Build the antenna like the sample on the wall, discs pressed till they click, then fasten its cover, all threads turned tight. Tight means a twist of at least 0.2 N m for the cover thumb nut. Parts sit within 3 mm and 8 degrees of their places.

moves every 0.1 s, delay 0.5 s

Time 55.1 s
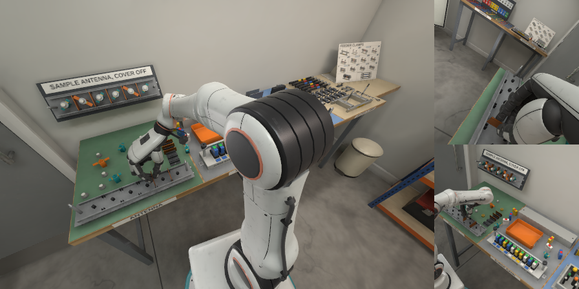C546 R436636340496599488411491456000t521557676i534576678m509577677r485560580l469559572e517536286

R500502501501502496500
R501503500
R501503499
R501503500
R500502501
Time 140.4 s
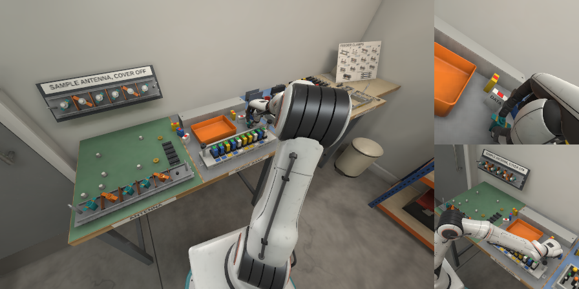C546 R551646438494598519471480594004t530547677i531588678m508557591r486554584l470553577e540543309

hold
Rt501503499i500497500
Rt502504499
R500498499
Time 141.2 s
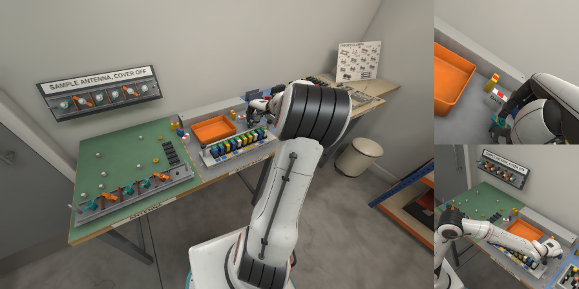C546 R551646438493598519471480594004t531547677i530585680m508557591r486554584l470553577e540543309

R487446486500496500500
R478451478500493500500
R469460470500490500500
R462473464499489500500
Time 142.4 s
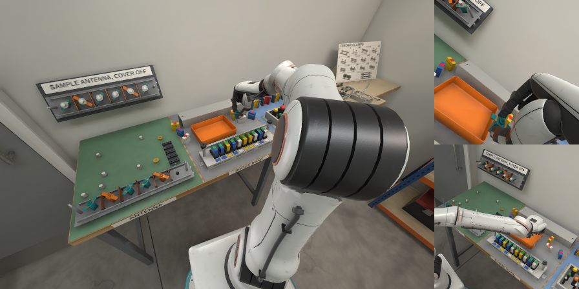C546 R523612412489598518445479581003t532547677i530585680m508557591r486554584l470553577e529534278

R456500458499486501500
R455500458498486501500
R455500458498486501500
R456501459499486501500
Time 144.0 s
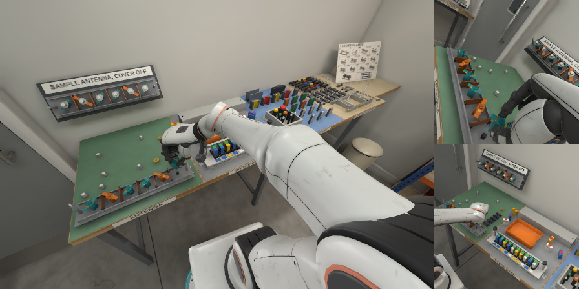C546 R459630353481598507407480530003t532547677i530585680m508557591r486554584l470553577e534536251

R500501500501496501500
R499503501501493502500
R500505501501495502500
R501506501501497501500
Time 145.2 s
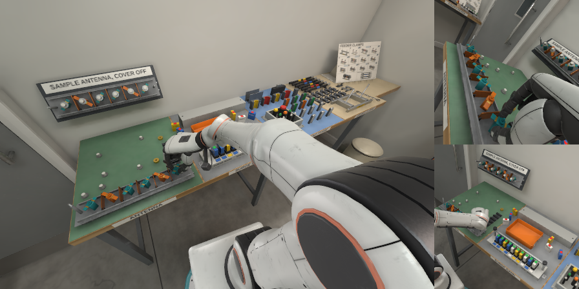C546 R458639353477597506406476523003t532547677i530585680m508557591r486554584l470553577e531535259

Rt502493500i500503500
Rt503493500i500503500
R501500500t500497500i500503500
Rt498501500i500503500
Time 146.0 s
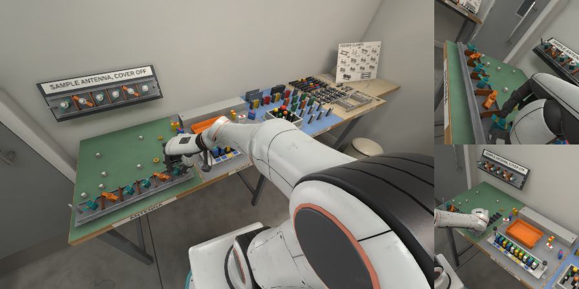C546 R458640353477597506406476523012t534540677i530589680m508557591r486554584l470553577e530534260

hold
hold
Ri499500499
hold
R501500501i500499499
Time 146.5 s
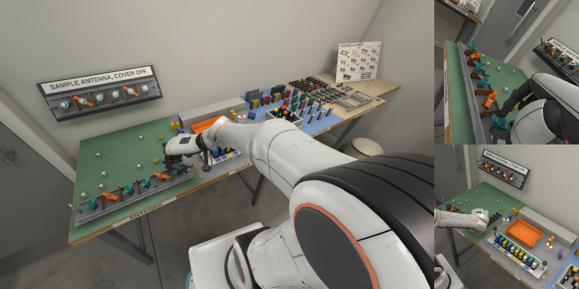C546 R458640353477597506406476523013t530542677i530593679m508557591r486554584l470553577e530534260

Ri500498499
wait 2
R501489499t491500500i504499500m499498546r500503510l500502508
R499478501500501500500m501535587
R491470508500506499500i503501500m502543576
R482468517499511498500t499504499i500499500m502537535r499501501l500501501
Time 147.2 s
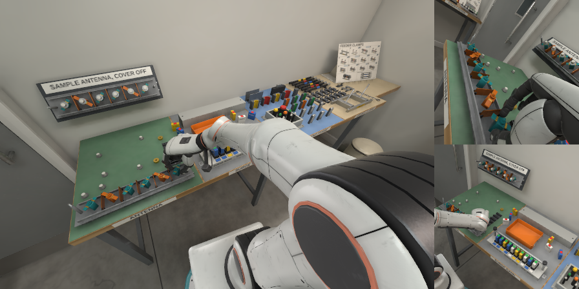C546 R458640353477597506406476523012t530542677i530592678m508557591r486554584l470553577e530534261

R475479524499516498500t500500499i500500501m501509506r499501501
R472493526499518498500t500499500i500499500m500499501
R472499526499518499500
R476499523500516500500
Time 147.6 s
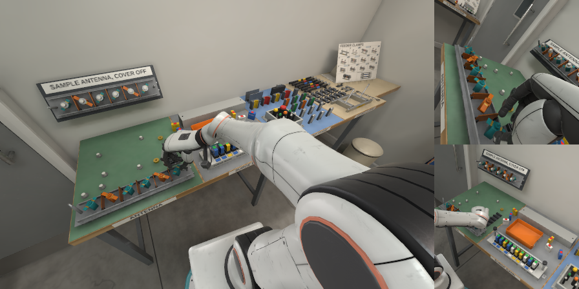C546 R458634354478597507406476525018t522542677i533591678m507570662r486556593l470555584e531535258

R480499519501514500500i500501500
R482499517501512499500
R482499516501512499500
R482499516501512500500
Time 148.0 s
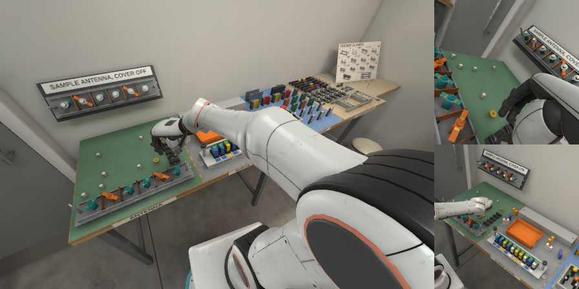C546 R445627366484598509415482550028t521542676i533590678m509591678r485557594l469556584e532534263

R481499517500511500500
R481500518499511500500
R482500518500512500500
R482500518500512499500
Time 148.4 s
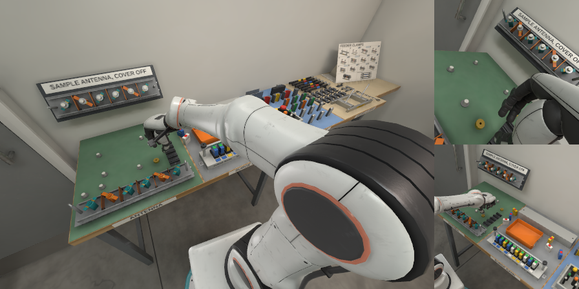C546 R437627374488599511427484566029t521541677i534591678m509591678r485557594l469556584e528534270

R480501520499513499500
R476502525499516500500
R473503527499518500500
R471506529499520499500
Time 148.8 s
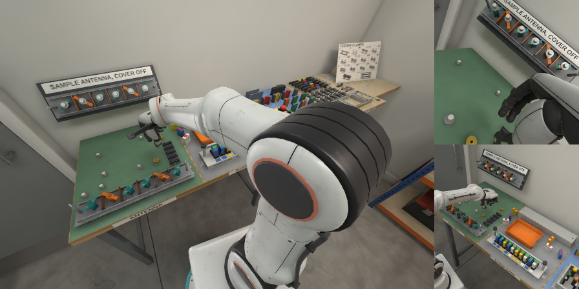C546 R429627381490599511437485577029t521541677i534591678m509591678r485557594l469556584e523534276

R469511531499521499500
R469515532498522499500
R471519530498521499500
R473522528499520499500
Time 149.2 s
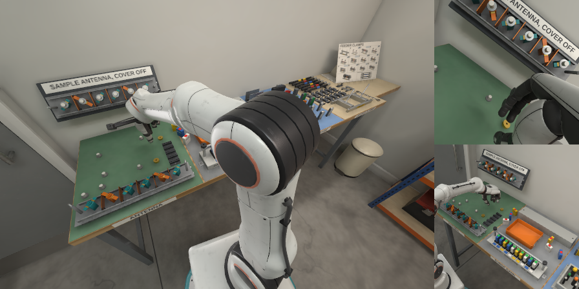C546 R418628393494599510459489590029t521541677i534591678m509591678r485557594l469556584e510537288

R479523521500515499500
R491524510500507500500
R499519502
R502509499501500500500
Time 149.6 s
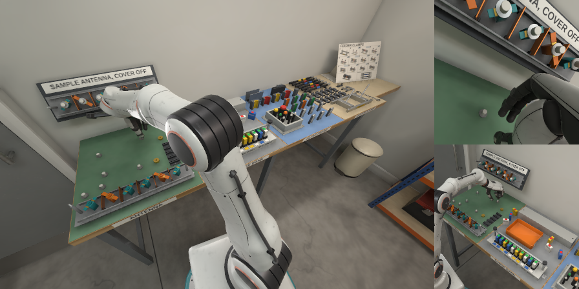C546 R404634406498600506490493599029t521541677i534591678m509591678r485557594l469556584e490549303

hold
hold
hold
hold
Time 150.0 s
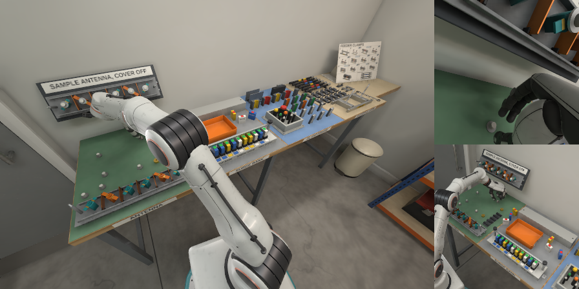C546 R399644412500600506504494600029t521541677i534591678m509591678r485557594l469556584e480559310

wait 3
R496504500
R492509501t500505499i500498499m500498499r500500499
R493513501500501500500t500502500i500498500m500498500
R497512500t500503500i500499500m500499500
R500507499t501507498i500497499m500497499r500500497l501500498
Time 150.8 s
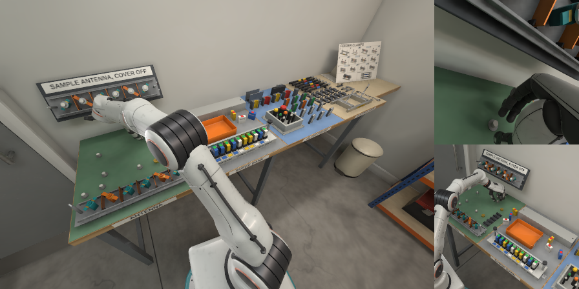C546 R399645412500600506504494600029t521541677i534591678m509591678r485557594l469556584e480559310

Rt500499500i500501500m501500500r500500501l501500500
Rt500503499i500498500m500498499r500500499l501500500
Rt501507499i499496500m500496499r500501496l500501497
Rt501508498i499495499r500500496l501501496
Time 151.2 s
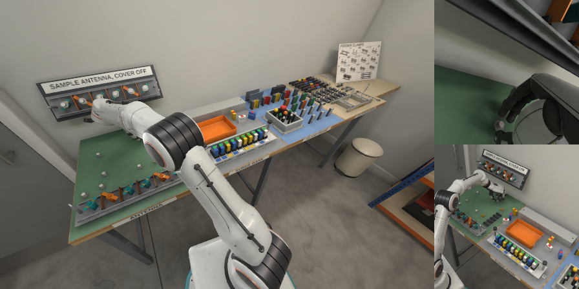C546 R396649413501600506505494600024t521544676i534590678m509590678r486557593l469556584e477562311

R502500500t500504499i500498499r500500496l501501496
R502498500t500502500i500499500m500498500r500501496l501501497
Ri500499500r500501496l500501497
Rt500502500r500501496l500501497
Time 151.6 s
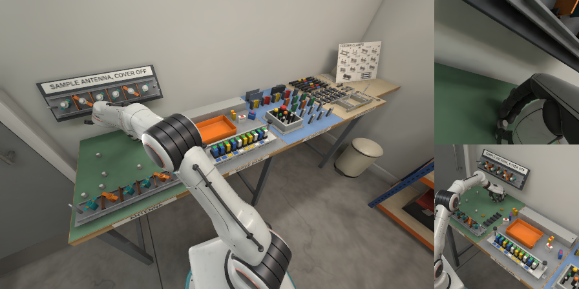C546 R395650412500600506505494600019t522548675i533588678m509588677r486557593l470556584e477562311

Rt500502500i500498500m500498500r500501496l500501497
Rt499499500i500499500m500499500r500501496l500501497
Rt499497501i501501501m500500501r500501497
Rr499501500l501500500
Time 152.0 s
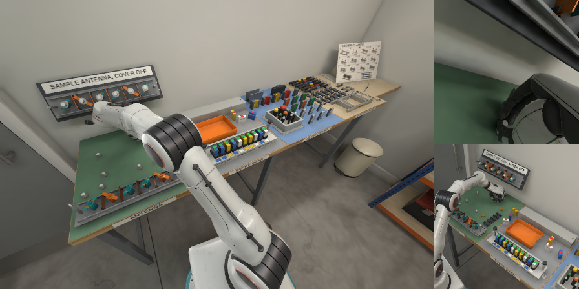C546 R396650413500600506505494600009t522554674i533584677m509584676r486558587l470557578e477562311

Ri500501500l501499502
Rt500501500i500499500m500499500r500500502
Rt500502500i500498500r500500501
Rt500504499m500498499r500501499l500500499
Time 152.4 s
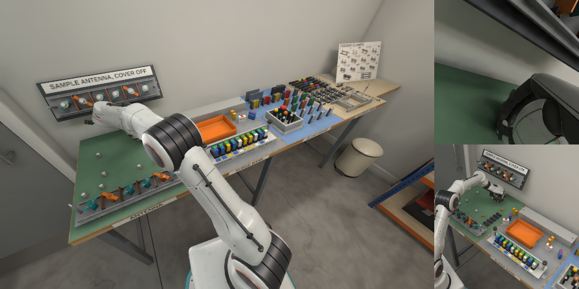C546 R396650413500600506505494600008t522554675i533583677m509583677r486559582l469559574e477562311

Ri500498500r500501497l500501498
Rt499500500m500499500r500501498
Rt500499501r500500501l501500501
Rl501499502
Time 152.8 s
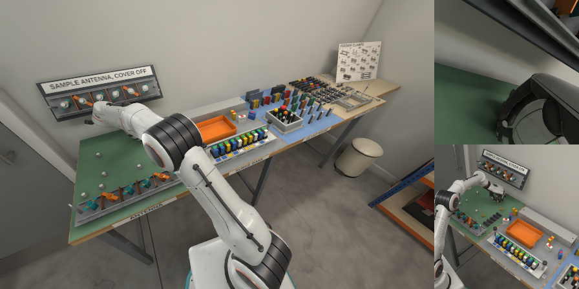C546 R396650413500600506505494600009t522553675i533584677m509583677r486559583l469558576e477562311

Rt500501500m500499500
Rt500502500i500499500m500498500
hold
hold
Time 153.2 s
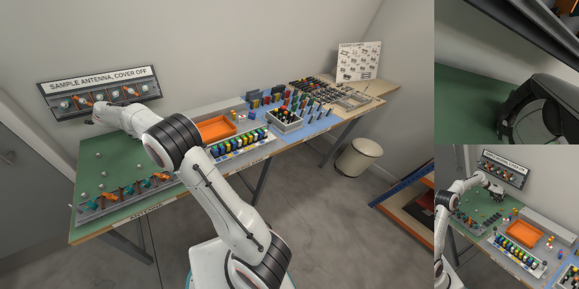C546 R396650413500600506504494600007t522554675i534581678m509582677r486560581l469559574e477562311

R501490499i500499500r500500501
R503479497500499500500t500502499m500498499
R513467488500493500500t500503499m500497499
R524464478500487500500
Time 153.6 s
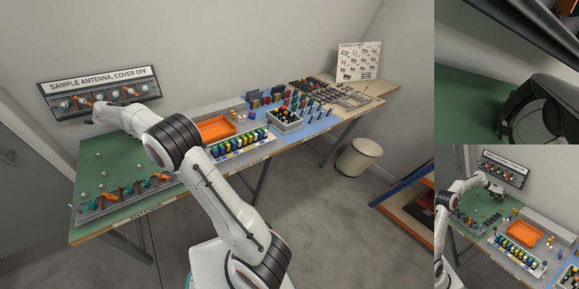C546 R396650413500600506504494600006t522554676i534581678m509582677r486560583l469558576e477562311

R532465471500483501500t500503499r500500499
R535471467499481500500t500505499i499498499l500500499
R539477464499479500500t500506498m499497499r499501497l500501498
R541484461499479500500t500507498i499497499m499496498l500501498
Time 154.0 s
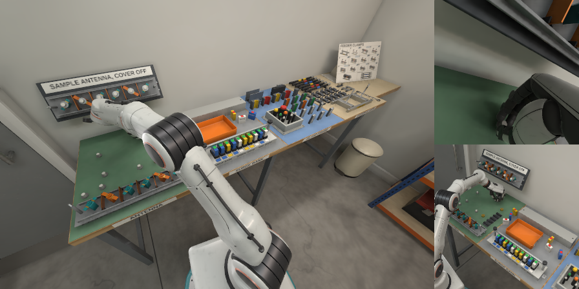C546 R396646412500600506504494600006t522554676i534580678m509581678r486560584l469558576e478561310

R544490459499479500500t500507498r499501497l500501498
R543496459499479499500m500495498r500501498
R540499463498481499500
R536500466498482500500l501500499
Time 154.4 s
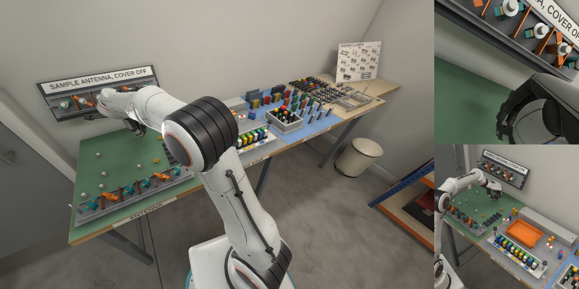C546 R410631399498600507476493597004t522555676i533580677m509581678r486559583l469558575e502541294

R533499469498483500500
R533499470498484499500
R532499471498484499500
R532500470498483499500
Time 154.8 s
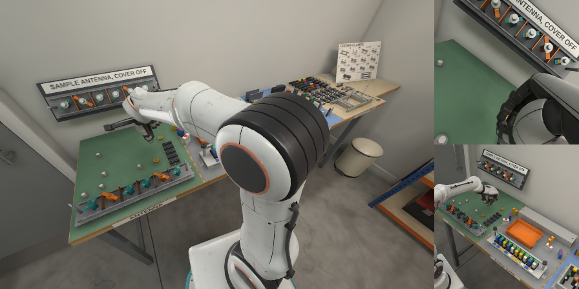C546 R425627383497600507449492586003t522555676i533579677m508580677r485561580l469559573e517535281

R533500468498482500500
R534500467498482500500
R526504476498486499500
R515510486498492499500t499507497
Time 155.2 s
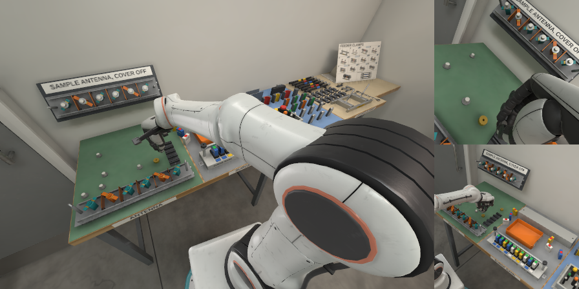C546 R442627367495600505427493568003t522555676i533579677m509580677r486561580l469559572e532534264

R506509494498496499500
Rt498505499i500499500m500496499
Rt498504499m500497499r500501499
hold
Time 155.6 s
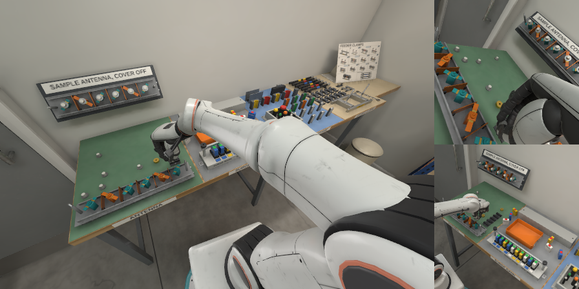C546 R456627353494600504412492547003t522555676i533579677m509580677r486561580l469559572e537537251

hold
hold
hold
R500500501t500504499m500496498r500500501l500500501
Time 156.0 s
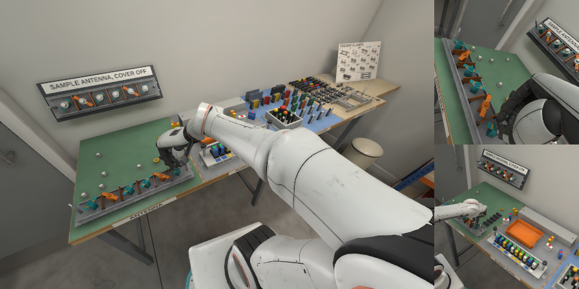C546 R458630351494600503410494542004t521555676i533579678m509580678r486561580l469559572e537537251

hold
hold
hold
R500502500499500501500
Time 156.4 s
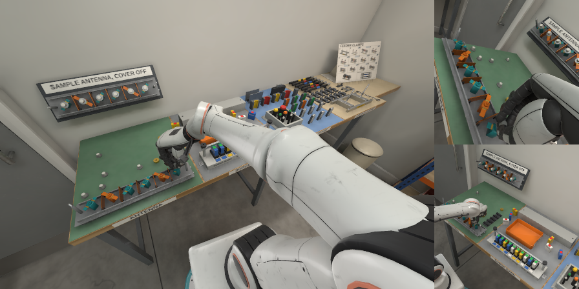C546 R458630351495600503410494542004t521555676i533579678m509580678r486561579l469559572e537537251

R500505499
R501506500
R501505500
R500505500
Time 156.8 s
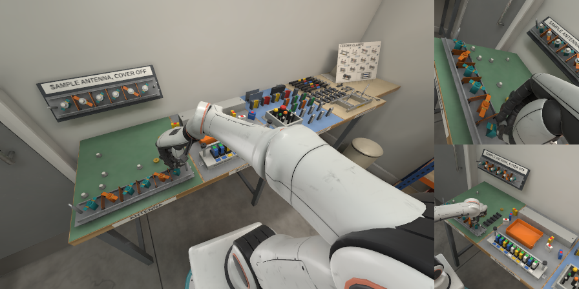C546 R458630351495600502410494542004t521554676i533579678m509580677r486561580l468559573e537536251

R500505500
hold
hold
hold
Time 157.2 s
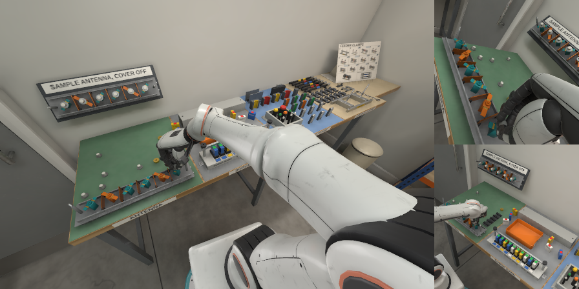C546 R458633351494600501410494542004t521554676i533579678m509580677r486561580l468559573e536536252

R501505500
R501509500
R501512499t499506498r499500499
R501515499499500500500t499507498l501500499
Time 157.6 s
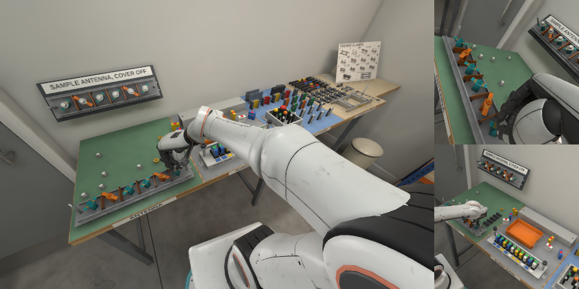C546 R458634351494600502410494542004t521554676i533579678m509580677r486561580l468559573e536536253

R501516499t501508498i500498499
R501516499i500498499
hold
R501515499
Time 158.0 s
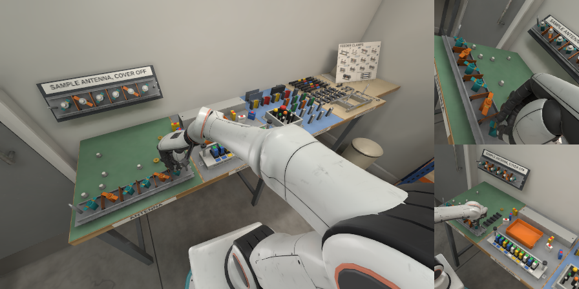C546 R458635351493600502410493542004t521554676i533579677m509579676r486561580l468559573e536536253

R501510499
R501505499
R501499499
R501495499
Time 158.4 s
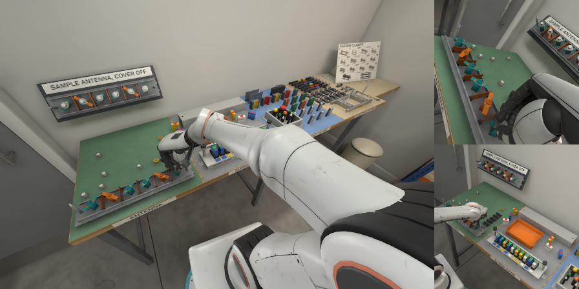C546 R457635351493600503410492542003t522554676i533578677m509579675r485561580l469559572e535536254

Rm500495499
R500497500t500504499i500499500m500496499
hold
hold
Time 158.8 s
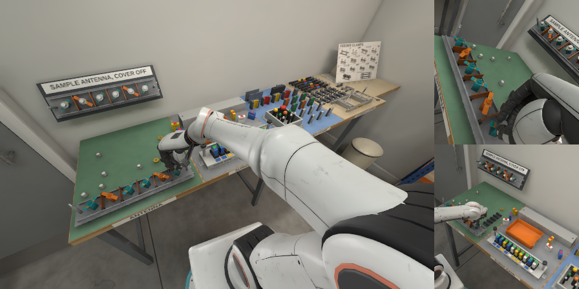C546 R458634351493600502410493542003t522555676i533578677m509580677r485561580l469559572e536536253

R501501500t500504499m500498499
R501502500t500501500i499500500m500499500
Rt500499500i500501500m500501500l500500501
R500499500i500502500l500500501
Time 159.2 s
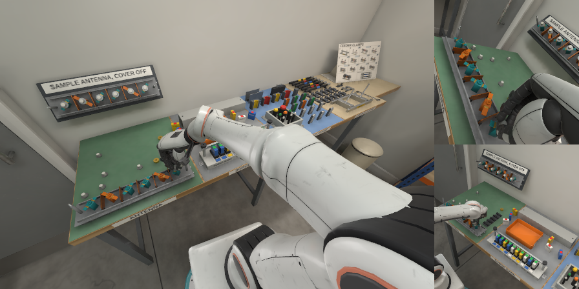C546 R458633351494600501410494542003t522554676i534579677m509580677r485561580l469559572e536536253

R500491500t500498500i500502500m500502500l501500500
R498483500t500498500i500503500m500503500l501500499
R483481505500498500500t500494500i500506500m500506500r500499502l501499501
R466486511500497500500t500494500r500500505l500499502
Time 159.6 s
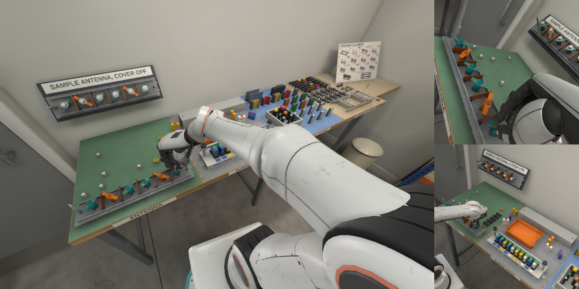C546 R458634351494600501410494542005t522553677i533579677m509580678r485561580l469559572e536536253

R454493516500496500500i500504501r500497508l501497507
R448498518501496500500t499498500r500499504l501499504
R445500518501496500500i500501500r501496506l501498507
R446501517501496501500r501497505l501499506
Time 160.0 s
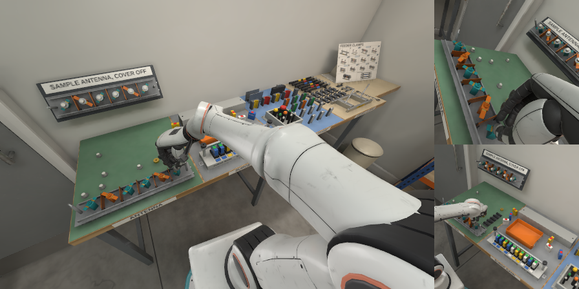C546 R455628352493600501409493541012t522550677i533583677m509584677r485561580l469559572e536536254

R449507516501496502500
R455515515501496502500r500500503
R468527511501497502500l501500501
R482535506r499501502
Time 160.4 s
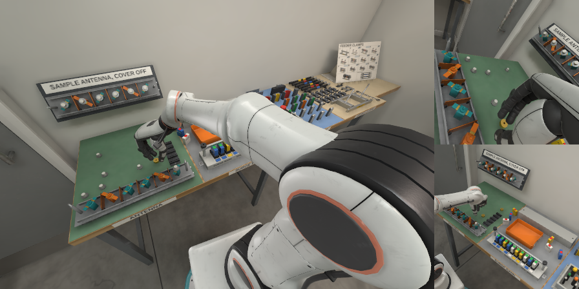C546 R436627358495600501407495536020t522546677i533587678m509587678r485559587l469557578e530534267

R494532503
R499523500
R502512499
hold
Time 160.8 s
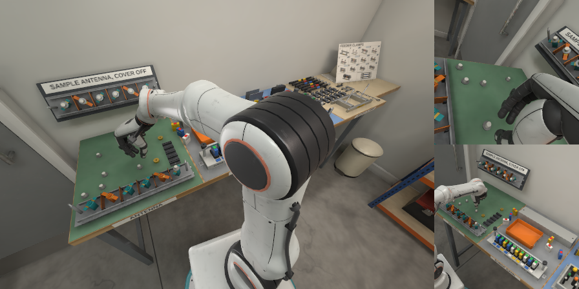C546 R415631365496600501405496530020t521546677i534587678m509587678r486556592l470556584e516535283

hold
hold
hold
hold
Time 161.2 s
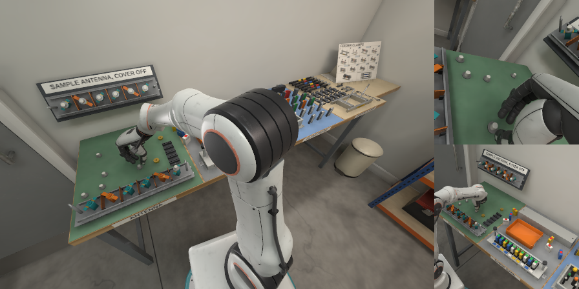C546 R411645366495600501405495530020t521546677i534587678m509587678r486557594l470555584e510538290

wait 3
R500505495
R499510492
R499513493
R501512497
R502507499
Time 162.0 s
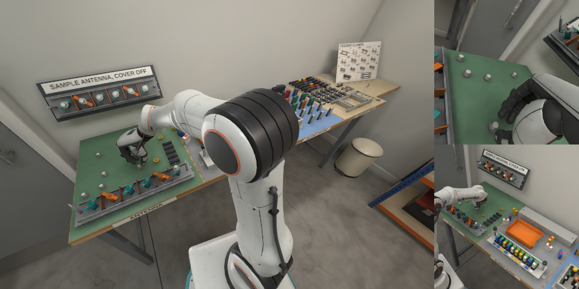C546 R411644366494600502405494530020t521546677i533587678m509587678r486557594l470555584e510538290

hold
R501502500t500499500
hold
Rt500502500i500498500m500498500
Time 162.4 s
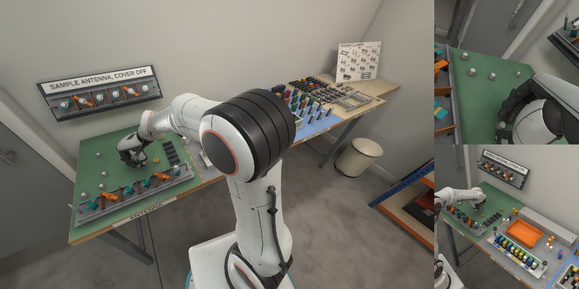C546 R411649364494600502405494530020t521546677i533587678m509587678r486557594l470555584e509538290

R501500500t500504500i500496500m500496500
R501499500m500496500
Rt500504500i500496500m500496500
Rt500504500i500496500m500496500
Rt500504500i500496500m500496500
Rt500504500i500496500m500495500
Rt500499500i500496500m500495500
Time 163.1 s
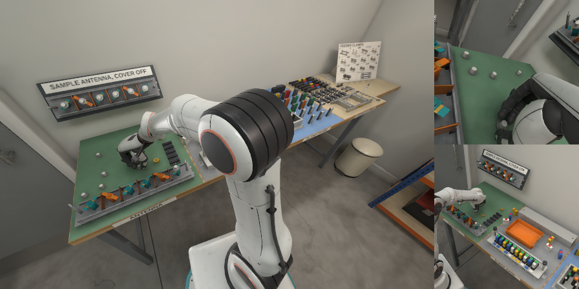C546 R411650364495600502405494530015t521548676i534585678m509584678r486557594l470555584e509538291

R501499499i500495500m500501500
Ri500495500
Rt500506498i500500499m500498499r500501499
R501498500t501510498i499500499m500495499r500501497l500501497
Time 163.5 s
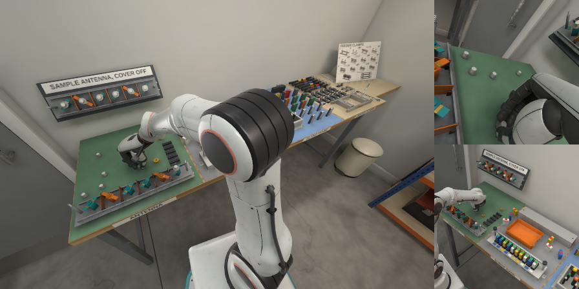C546 R411650364494600502405494530006t522552677i534580678m509580678r486557594l470555584e509538291

R501490500t501507498i499501499m500496499r500500496l501500496
R502480499i499498499r500500496l501500496
R505465497t500506499i499496499m499496498r500500496l501501496
R511457494500501500500r500501496l501501496
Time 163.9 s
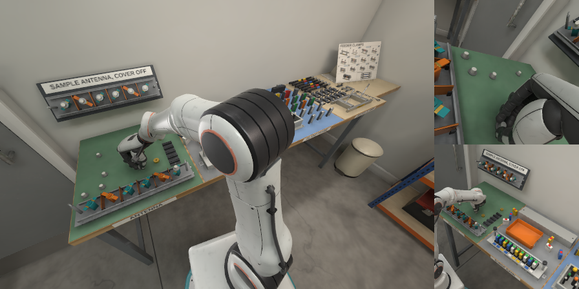C546 R411650364494600502405494530006t521550677i534576678m509579678r486557594l470555584e509538290

R524458486500502500500t500508498m500496498r500501496
R536467478500504500500t500509497m500495498r500501496l500501497
R544482473500505500500i499496498r500501496l500501497
R548494471500505499500t500509497r500501496l500501497
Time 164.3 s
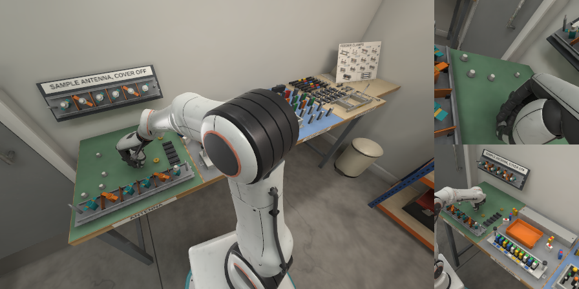C546 R411644363494600502405494530004t522553676i533578678m509578678r486557589l470556580e512537287

R548499471499505499500l500501497
R544501474499504499500r499502498
R531507482499503498500
R517511490
